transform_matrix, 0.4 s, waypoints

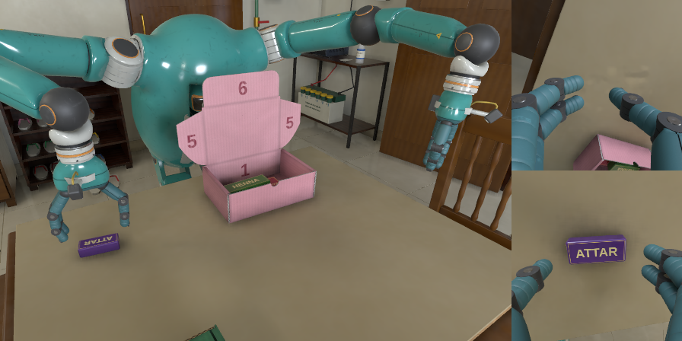R 417 -398 72, 0 -1 -100, -18 -98 1, 93, tips 0 -55 146, 12 55 147, -12 55 147. L 685 247 161, 0 -19 -98, 44 -88 17, 25, tips 0 21 145, 12 -21 147, -12 -21 147. Base. Camera 1047 -405 475, -76 46 -46, 51 86 0
right matrix: 0.983 -0.185 0.001 0.417 -0.185 -0.983 -0.012 -0.398 0.003 0.011 -1.000 0.072; gripper: 0.093; thumb: 0.000 -0.055 0.146; index: 0.012 0.055 0.147; middle: -0.012 0.055 0.147
left matrix: 0.896 0.444 0.004 0.685 0.437 -0.880 -0.186 0.247 -0.079 0.168 -0.983 0.161; gripper: 0.025; thumb: 0.000 0.021 0.145; index: 0.012 -0.021 0.147; middle: -0.012 -0.021 0.147
base: 0.000 0.000 0.000

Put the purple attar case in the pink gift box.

right matrix: 0.984 -0.178 0.002 0.418 -0.178 -0.984 -0.011 -0.398 0.004 0.011 -1.000 0.031; gripper: 0.091; index: 0.012 0.054 0.146; middle: -0.012 0.054 0.147
left matrix: 0.896 0.445 0.004 0.685 0.437 -0.880 -0.186 0.248 -0.079 0.169 -0.982 0.161
